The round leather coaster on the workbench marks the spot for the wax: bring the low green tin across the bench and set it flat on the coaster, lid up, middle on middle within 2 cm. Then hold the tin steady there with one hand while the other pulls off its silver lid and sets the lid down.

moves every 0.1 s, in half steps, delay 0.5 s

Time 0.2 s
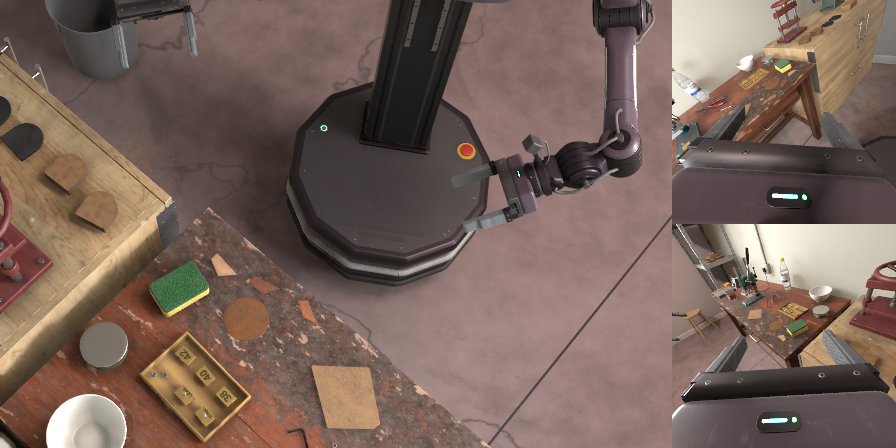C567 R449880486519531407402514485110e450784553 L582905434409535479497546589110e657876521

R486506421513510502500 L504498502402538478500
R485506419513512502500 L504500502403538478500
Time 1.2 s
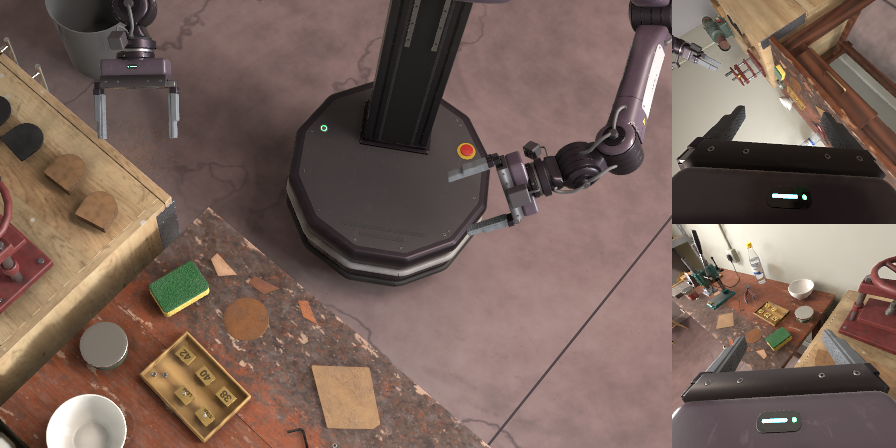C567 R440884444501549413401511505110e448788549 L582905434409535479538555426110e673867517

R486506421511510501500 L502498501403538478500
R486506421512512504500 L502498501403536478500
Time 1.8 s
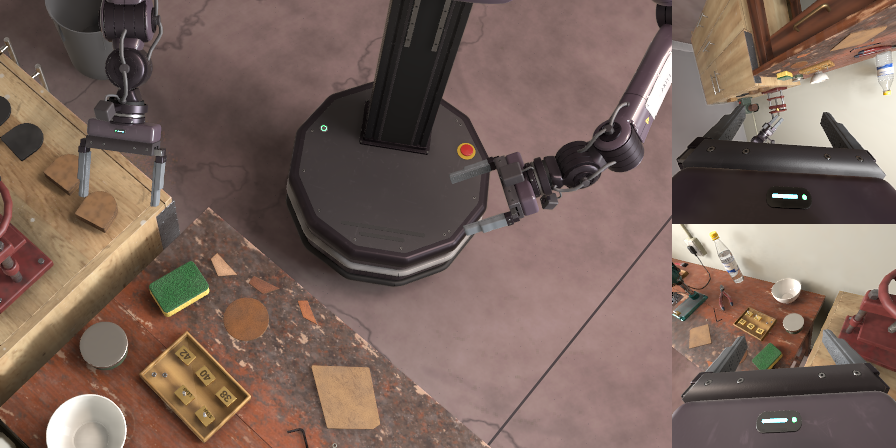C567 R434886416489560421402508519110e443804539 L582905434409536479499448415110e682859511

R489504428510510503500 L503500504402538478500
R490504439508508502500 L503500504402536478500
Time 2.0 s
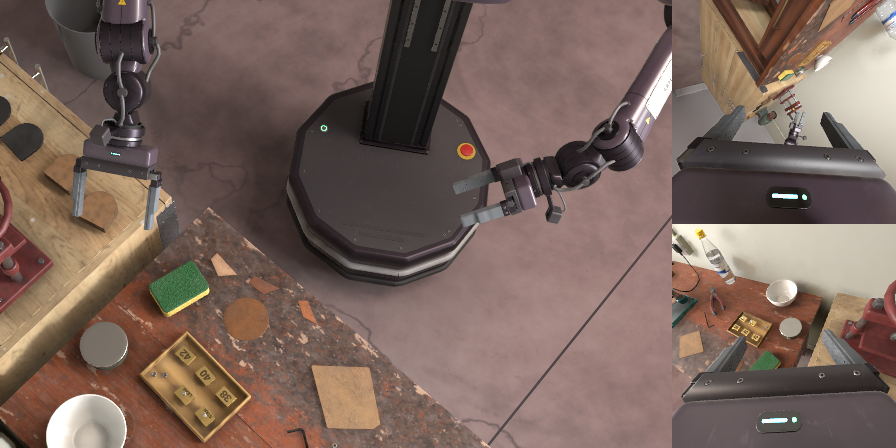C567 R432887407485563424403506524110e442812532 L582906434409535478483421441110e684857510

R490500453506508501500 L503498504409534481500
R494500463505506503500 L503498504421532483500
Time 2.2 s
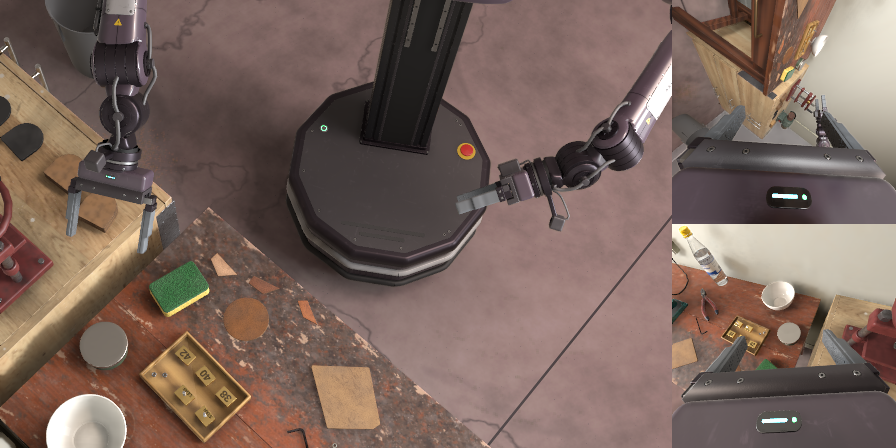C567 R431888400483566427404504526110e443819524 L582905434409535479473409467110e686855508

R497500479504504502500 L501498503446522487500
L501498503478508496500
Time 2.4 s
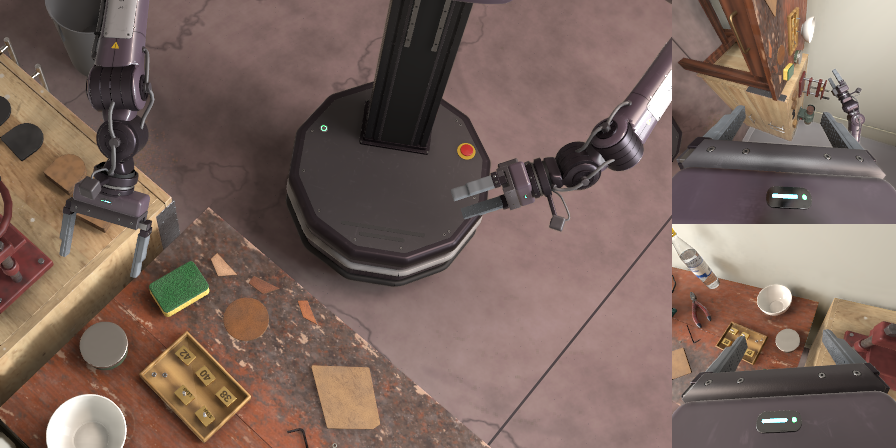C567 R429889389479569431405502531110e446824514 L582906434409536479461410517110e688852505

hold
R500496504 L501500503500500500500
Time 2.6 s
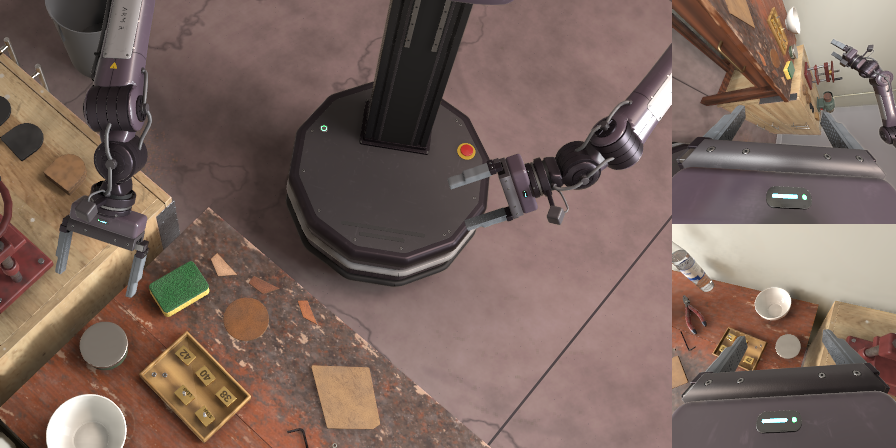C567 R428889384477571433406501534110e448827507 L582906434409535479459424550110e690850504

hold
R502498501
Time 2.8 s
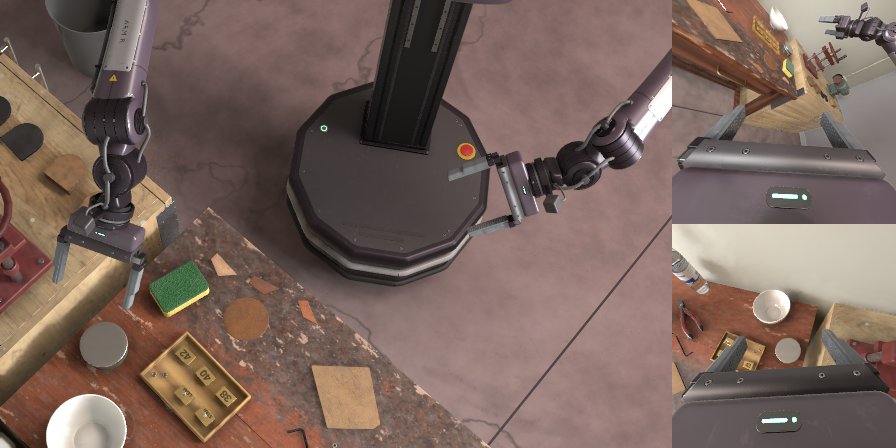C567 R428889382476572435406500535110e450827503 L582905434409536479460435565110e690848502

hold
L504498502
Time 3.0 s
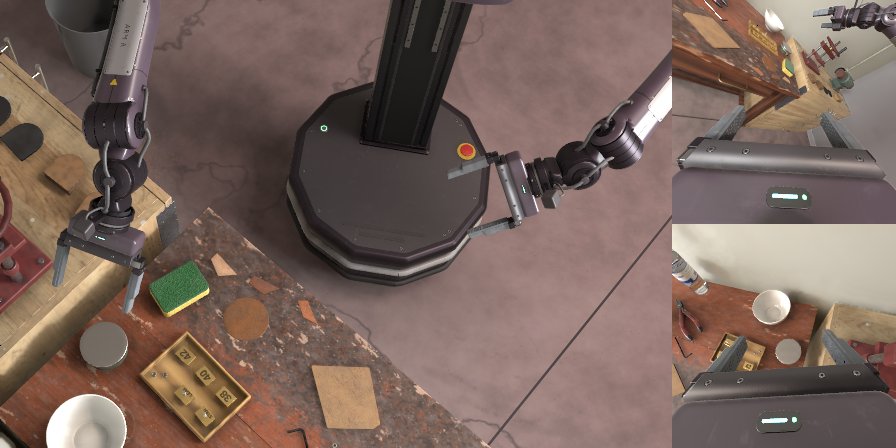C567 R428889382476572434406500535110e450827503 L582905434409535479460435565110e691848502

R503496504
L503498504
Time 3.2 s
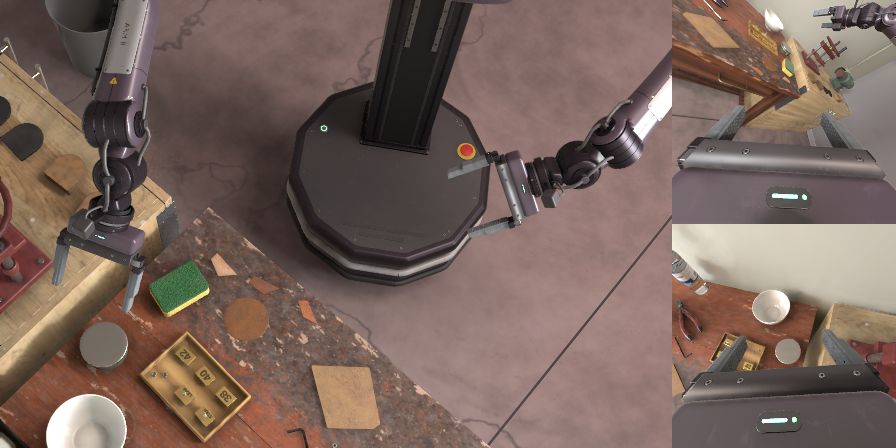C567 R428889382476572434406500535110e450827503 L582906434409535479460436565110e690848502

hold
hold
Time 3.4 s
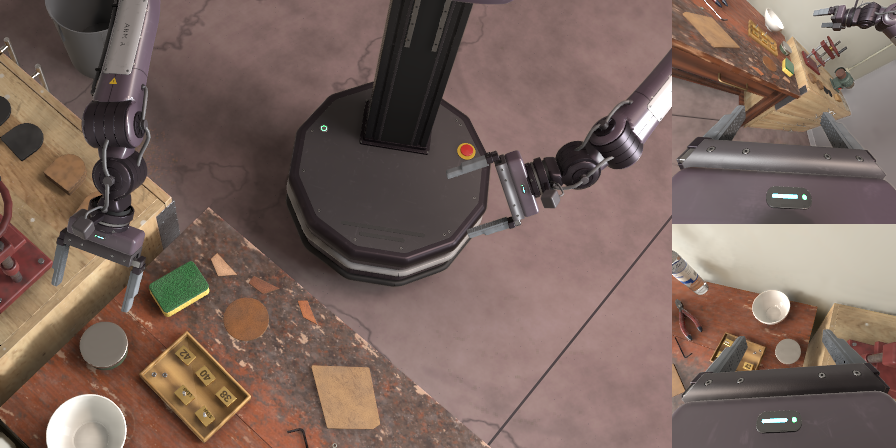C567 R428889382476572434406500535110e450827503 L582906434409535479460435565110e690848502

hold
R502502501 L502502501
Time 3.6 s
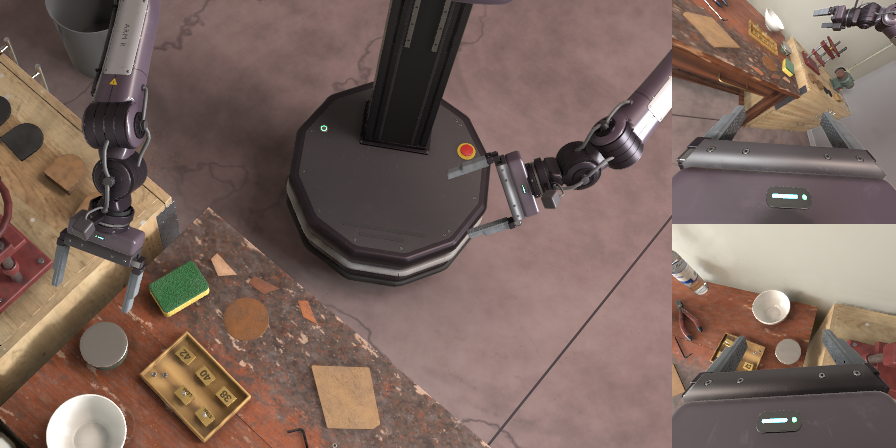C567 R428889382476571434406500535110e450827503 L582905434409535479460435565110e691848502

R501510503e503514495 L502510501e497518501
R503522504e503526495 L501522503e497532501
R503532504e503536495 L501534503e497540501
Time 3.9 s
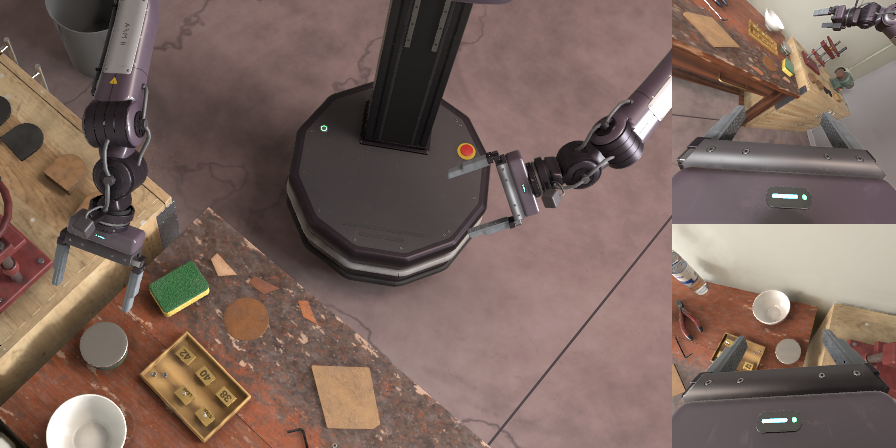C567 R428889382476571434406500535110e450827503 L582905434409535479460435565110e691848502

R502540501e504542493 L502544501e496544498
R502548501e504546493 L504550502e495548497
R502546501e504546493 L502546501e496546498
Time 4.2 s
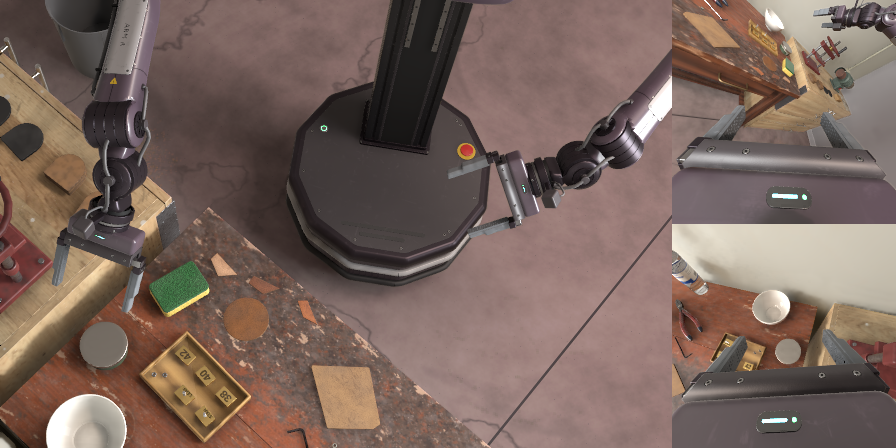C567 R428890382476571434406500535110e450829503 L582906434409535479460435565110e690849503

R501540503e503542495 L501540503e496544498
R501534503e502540496 L501536503e499540497
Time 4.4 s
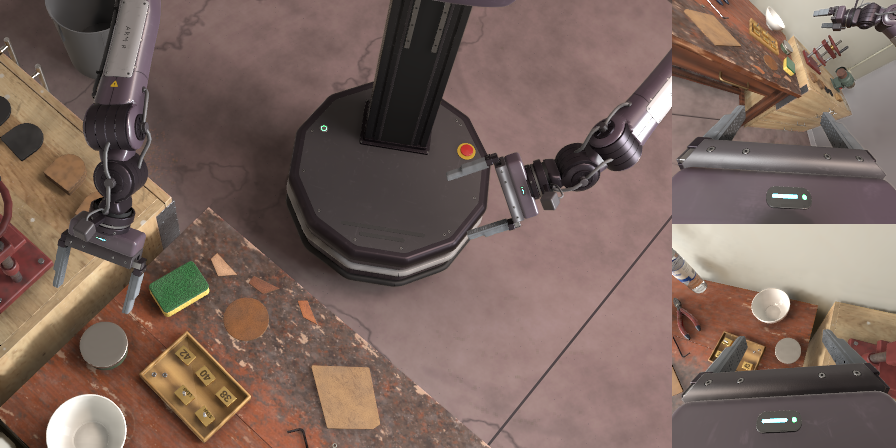C567 R428893382476572435406500535110e450832503 L582909434409535479460435565110e690854503

R501534503e503540495 L501536503e499540497
R501536503e503540495 L501538503e498542499
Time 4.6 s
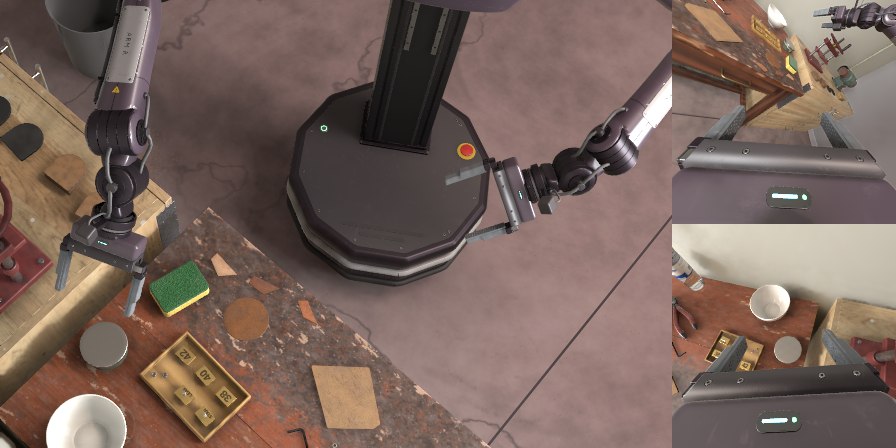C567 R428900382476572435406500535110e450837503 L582916434409535479460435565110e690859503

R504534502e503540495 L501536503e498542499
R502534501e503542495 L502536501e499540497
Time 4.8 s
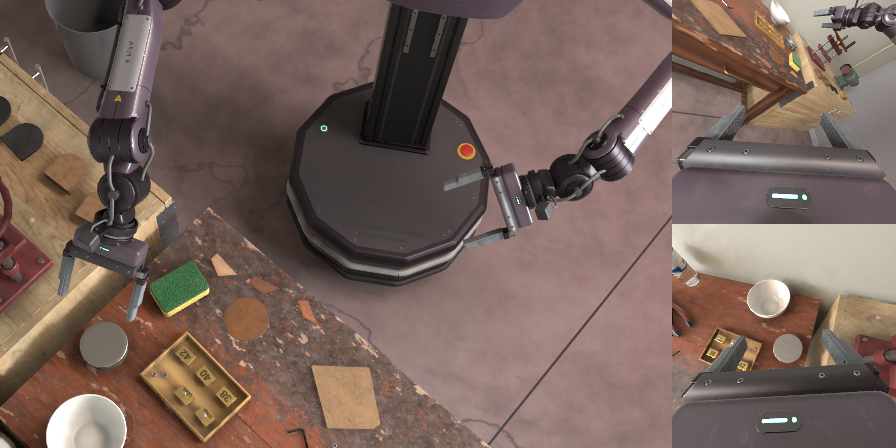C567 R428904382476572435406500535110e450842503 L582920434409535479460435565110e690863503

R501536503e503542495 L502538501e499540497
R501538503e503540495 L502538501e498542499
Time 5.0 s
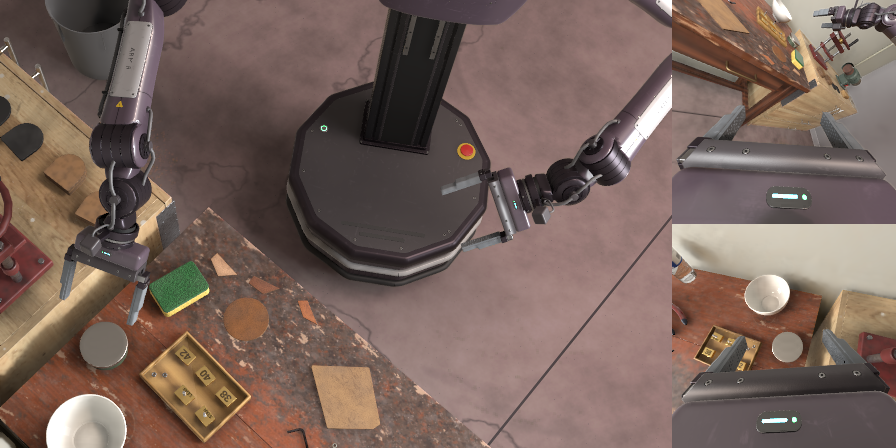C567 R428909382476571434406500535110e450846503 L582925434409535479460435565110e690868503

R502536501e503540495 L501538503e498542499
R502534501e503540495 L501536503e499542497
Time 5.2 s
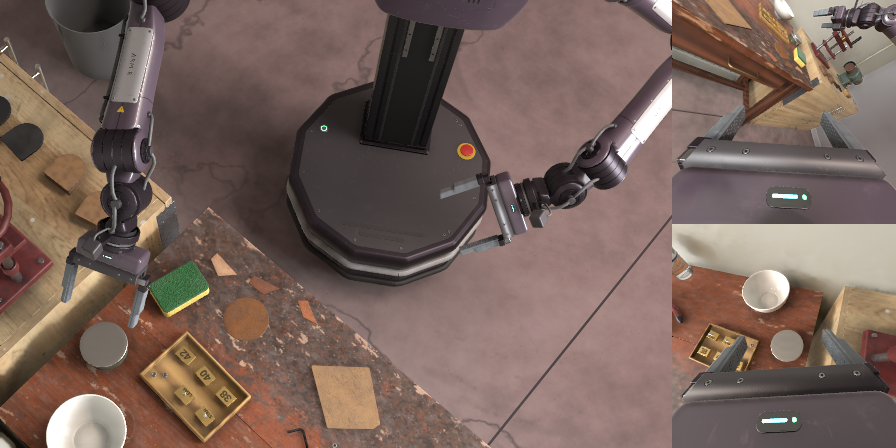C567 R428913382476572434406500535110e450850503 L582929434409535479460435565110e690872503

R503538504e503542495 L502538501e499542497
R501536503e502542496 L502538501e499542497
